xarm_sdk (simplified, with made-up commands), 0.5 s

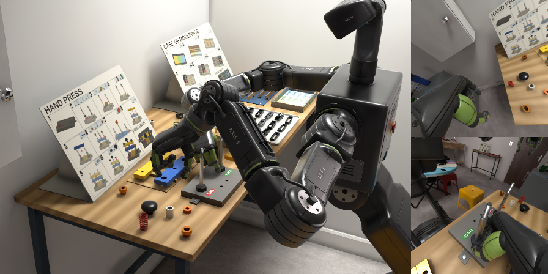R 403 14 38, -40 -14 -91, -33 94 0, 13, tips 15 27 124, 15 67 126, 6 43 74, -10 40 66, -22 39 60. L 343 420 231, 0 -1 -100, -94 -34 0, 26, tips 15 -18 124, 15 -75 125, 6 -43 74, -10 -40 66, -22 -39 60. Base. Camera -176 1340 828, 39 -81 -43, -90 -44 2
right.set_servo_cartesian([403.0, 14.1, 37.8, 179.9, -25.0, -160.6])
right.set_gripper_position(119)
right.move_thumb(15.3, 26.6, 124.3)
right.move_index(15.2, 66.9, 125.7)
right.move_middle(5.9, 43.1, 73.6)
right.move_ring(-10.1, 40.5, 66.0)
right.move_little(-21.7, 39.0, 59.8)
left.set_servo_cartesian([342.6, 419.7, 230.5, 179.8, -0.6, -70.0])
left.set_gripper_position(232)
left.move_thumb(15.2, -18.2, 124.4)
left.move_index(15.0, -75.4, 125.4)
left.move_middle(6.4, -43.4, 74.4)
left.move_ring(-9.8, -40.2, 65.8)
left.move_little(-21.7, -39.3, 59.8)
base.move(0.0, 0.0, 0.0)

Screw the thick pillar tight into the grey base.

right.set_servo_cartesian([403.2, 14.1, 37.3, 180.0, -25.0, -162.6])
right.set_gripper_position(0)
right.move_thumb(19.3, 66.0, 106.2)
right.move_index(22.7, 26.2, 105.3)
right.move_middle(5.9, 43.2, 68.9)
right.move_ring(-10.0, 40.5, 61.0)
right.move_little(-20.1, 39.1, 54.9)
left.set_servo_cartesian([342.6, 419.7, 230.6, 179.9, -0.6, -70.0])
left.set_gripper_position(230)
left.move_thumb(15.0, -17.6, 124.6)
left.move_index(15.1, -75.8, 125.3)
left.move_middle(6.4, -43.4, 74.5)
left.move_ring(-9.9, -40.1, 65.7)
left.move_little(-21.5, -39.3, 59.9)
base.move(0.0, -0.1, 0.0)
